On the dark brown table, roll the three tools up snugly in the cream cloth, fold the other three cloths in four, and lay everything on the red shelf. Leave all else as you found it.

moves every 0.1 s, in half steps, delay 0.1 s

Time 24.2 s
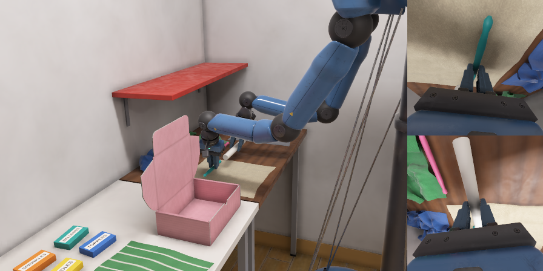C518 R530646654475596511588527460026e621600628 L506652620509594533409494542013e565591551

L506516504496500491500
L503510501497500495500
L500506500
L500502500
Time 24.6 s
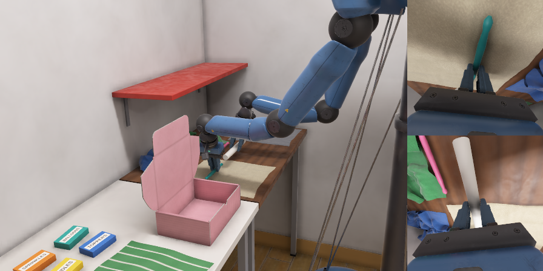C518 R530646654475596511588527460026e621600628 L507655621514594531409500542013e561588554

L500500500500500500510
L502500499499500498507
hold
L500498500500500500500
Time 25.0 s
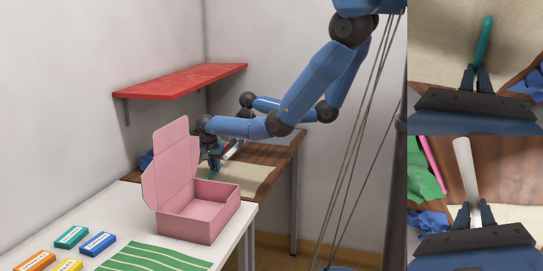C518 R530646654475596511588527460026e621600628 L507656621515594531409500542020e561588554

hold
hold
hold
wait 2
L499490498501500502500
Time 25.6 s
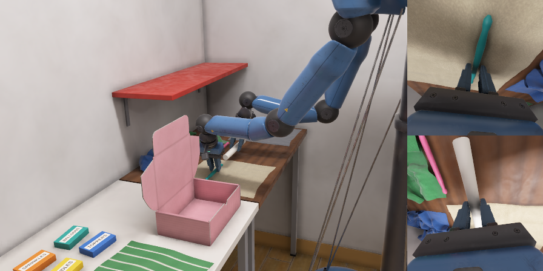C518 R530646654475596511588527460026e621600628 L507655621514594531409500542020e561588555

R500500496499500498500 L499480498500500504500
R499500489498500496500 L495470494500500509500
R497502484497500495500 L488468488500500513506
R490504469497500493500 L470478474497498517500
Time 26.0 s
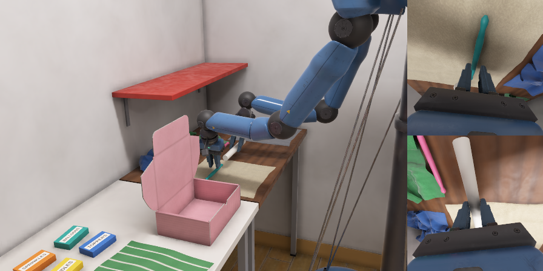C518 R529646653477597510588525460026e620600627 L506651620510595531409495542020e563589553

R483506453496500491500 L448488460495498518510
R475508441496500491500 L434494449493498519500
R471508432496500491500 L428496445494498520504
R470508430496500491500 L437498450493498519500
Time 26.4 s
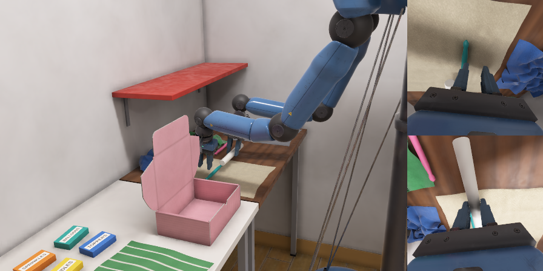C518 R524648640485599507590517459026e612597625 L492648609494596527410483541034e562591549

R472508429496500491500 L450498455491498515500
R469508424496500491500 L459498459491498513500
R468510420496500491500 L464498464492496510504
R468510427496500491500 L471500470493496510500
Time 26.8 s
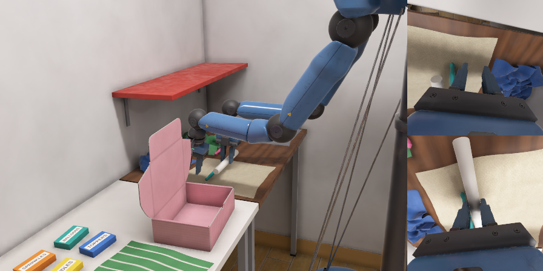C518 R518650625491600505590510459026e605593622 L483648601485597521412477541038e561590548

R474510439495500494500 L477500473493498510500
R485512458495500494500 L485500483494498507500
R494512478497500493500 L494498492
R498510492 L499498498498500501500
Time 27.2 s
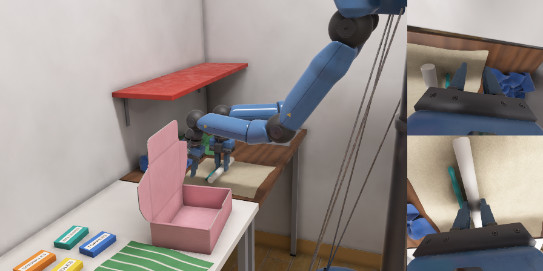C518 R513653614498600501591503458026e595587618 L478648596479596516412474540038e560590547

R500508496497500497500 L502498499
R501508497
hold
R500500500
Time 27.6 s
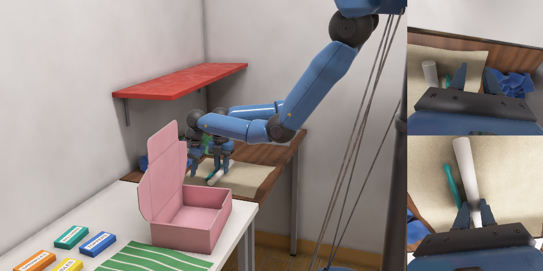C518 R513656613500600500591500458026e592586617 L478648596479596516412474540038e560590547

R500500500500500500510
R500500500500500500506
L500500500
hold
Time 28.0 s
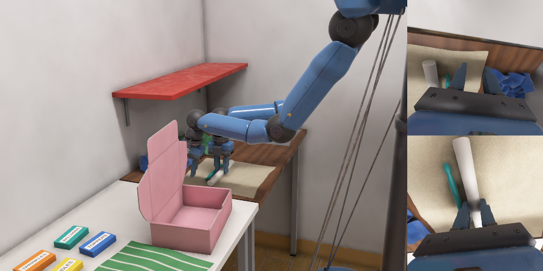C518 R513656613500600500591500458027e592585617 L478648596479596516412474540038e560590547

hold
hold
hold
hold
R500488500
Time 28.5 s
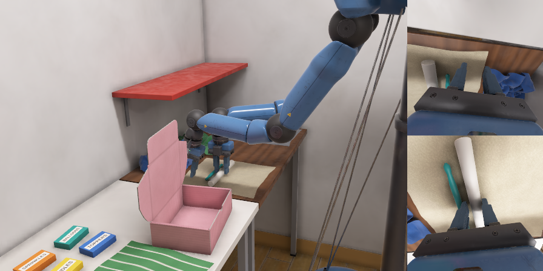C518 R513656613500600500591500458032e592585617 L478648596479596516412474540038e560590547

R501476502503500501500
R503464505504500505500
R505460511503500505500
R506470528503500505500
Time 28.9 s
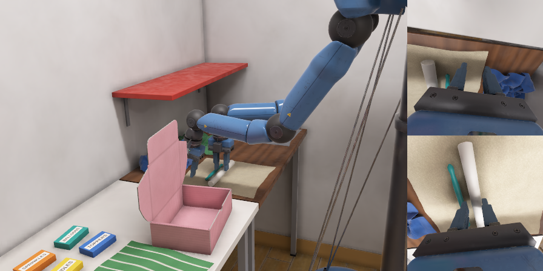C518 R513651613498600501591502458032e594587617 L478648596479596516412474540038e560590547

R508482547503500505497
R514488568503500505500
R517490585503500505500
R518494595503500505500
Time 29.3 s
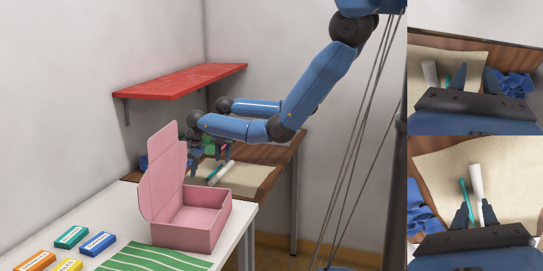C518 R516646626493600503591508458032e600591623 L478648596479596516412474540038e560590547

R517494598503500507500
R514496597505500506500
R512498592504500505500
R508500584
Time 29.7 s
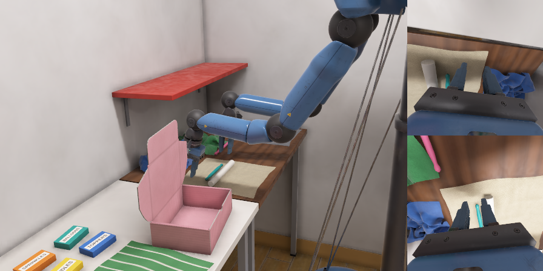C518 R519645645489599505590512459029e604593628 L478648596479596516412474540038e560590547

R506502581501500502497
R502504581
R500508581
R498510580
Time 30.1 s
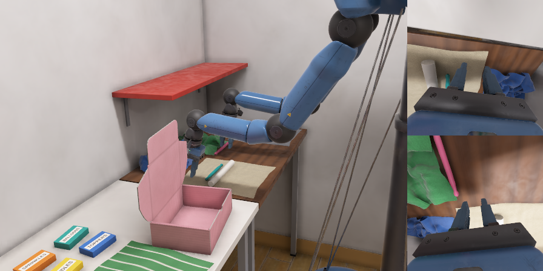C518 R520645663487599506590514459026e603591635 L478648596479596516412474540038e560590547

R497512579
R494510573
R494510562
R496508544
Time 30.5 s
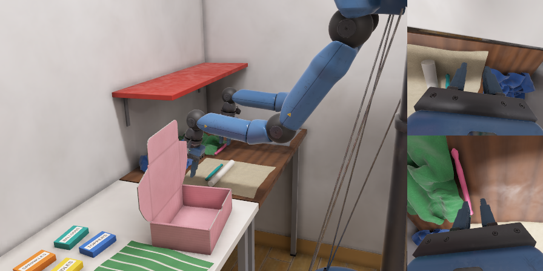C518 R519648681487599506590514459026e599587643 L478648596479596516412474540038e560590547

R498504525
R500500509
R501498502
hold
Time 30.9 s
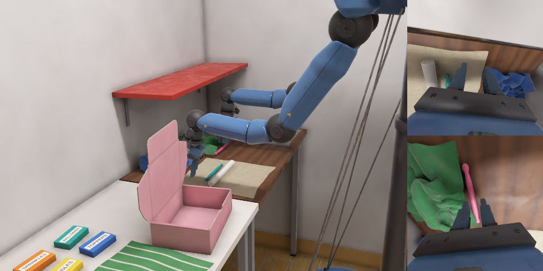C518 R518649687487599506590514459026e597584647 L478648596479596516412474540038e560590547

R500500500
hold
R500500500499500498497
R498502501499500498497
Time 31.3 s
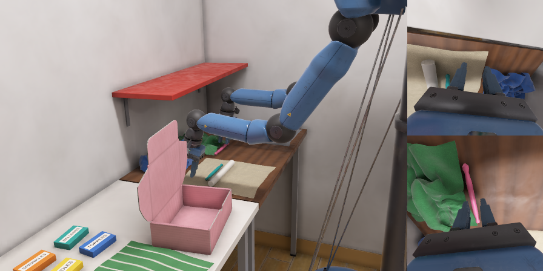C518 R518649687487599506590514459026e596584647 L478648596479596516412474540038e560590547

R495506504498500496500
R493512508497500493500
R491518509495500489500
R494518505496500491500
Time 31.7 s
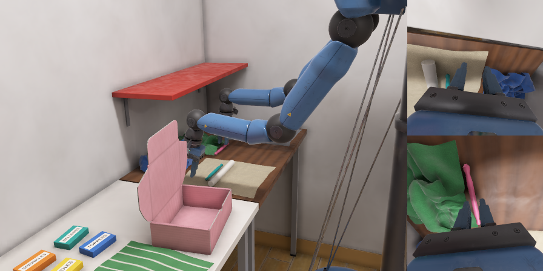C518 R517652689492600504591509459023e590577651 L478648596479596516412474540038e560590547

R497516503497500493500
R500516500497500495500
R500514500498500496497
R502510499
